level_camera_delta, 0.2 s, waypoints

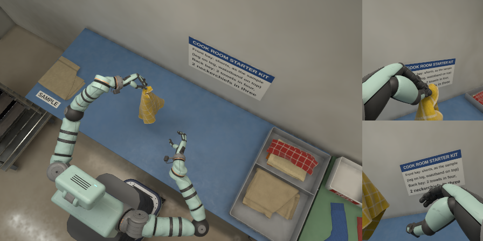R -64 1347 397, -50 44 75, 76 -19 62, 49, tips 13 9 105, 18 70 105, 3 70 105. L -196 1115 578, 71 65 -28, -51 20 -84, 0, tips 10 -38 102, 17 -34 102, 3 -42 107. Base. Camera 1707, -2 94 34, 100 2 0

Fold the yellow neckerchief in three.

R493506504509503509500t500500500i500500500m500500500 L500500500490499491500t507473483i497518488m502515491 B500500500
